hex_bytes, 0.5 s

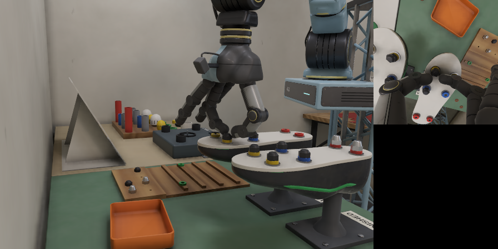R 89 135 632, -1 100 2, -64 -3 77, 12, tips 0 -19 158, 30 124 157, 0 17 160, -30 125 157. Camera 316, 0 18 98, 100 -1 0

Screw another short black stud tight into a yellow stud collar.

87680A80078082456FFFF8008077FA8008008008007AC801800800800
